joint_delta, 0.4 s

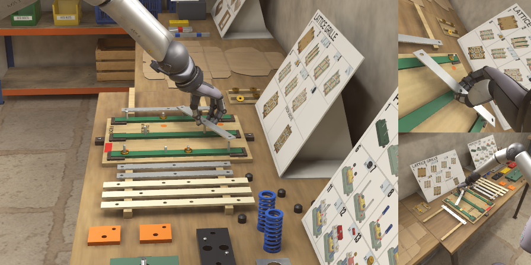R joints 128 29 4 87 23 -10 -57, 590 -249 53, -1 8 -100, 98 18 0, 15, tips 12 25 104, 18 52 105, 3 53 105, -11 53 102. Torso joints 727. Base. Camera 113 -1562 628, 30 86 -40, 94 -33 1

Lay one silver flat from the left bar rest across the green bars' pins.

R495497502504503516504485t500518494i499490497m501495498r500498499 B500500500
